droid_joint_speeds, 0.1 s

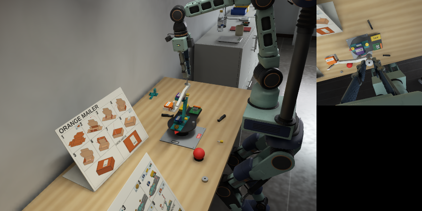R joints -27 7 -11 99 3 82 16, 392 122 326, -15 -2 -99, 0 -100 2, 26. Torso joints 288. Base. Camera -34 1289 865, 39 -77 -50, -90 -43 -4

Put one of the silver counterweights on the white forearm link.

[0.02, 0.01, -0.01, 0.05, 0.00, -0.06, -0.03, 1.00, 0.000, 0.000, 0.000, 0.00]
